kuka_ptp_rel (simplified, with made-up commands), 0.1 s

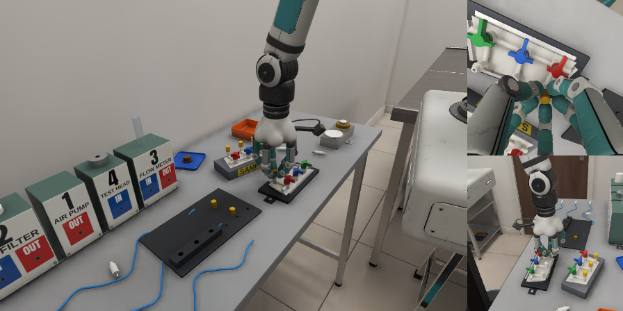R joints 12 31 130 0 19 -64, 439 -83 55, 0 0 -100, 61 79 0, 18, tips 0 -17 147, 16 -5 147, 10 14 147, -10 14 147, -16 -5 146. Torso joints 776. Camera 191 502 452, 47 -74 -49, -86 -51 -5

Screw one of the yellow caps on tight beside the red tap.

PTP_REL {A1 0.00, A2 0.00, A3 0.00, A4 -0.02, A5 0.00, A6 0.58}
GRIP(8.6)
SET_thumb({thumb_x 0.0, thumb_y 1.0, thumb_z 0.0})
SET_index({index_x -1.1, index_y 1.0, index_z 0.0})
SET_middle({middle_x 0.0, middle_y -1.0, middle_z 0.0})
SET_ring({ring_x 1.0, ring_y -1.1, ring_z 0.0})
SET_little({little_x 1.0, little_y 1.0, little_z 0.0})
